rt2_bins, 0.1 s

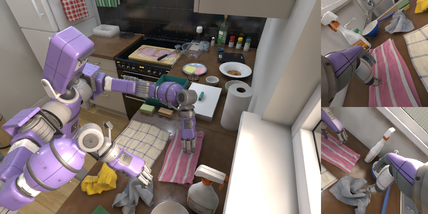R 530 -239 169, 0 0 -100, 100 0 0, 55, tips 15 12 124, 21 82 125, 4 82 125, -13 82 122. L 660 13 64, 9 0 -100, -22 98 -2, 55, tips 15 -12 124, 21 -82 125, 4 -82 125, -13 -82 122. Base. Camera 724 -506 754, -24 71 -66, 96 29 -5

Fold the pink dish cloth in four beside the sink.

0 123 123 129 128 128 128 109 128 128 128 128 128 128 128 128 128 128 128 128 126 125 126 128 127 119 109 128 128 128 128 128 128 128 128 128 128 128 128 128 128 128
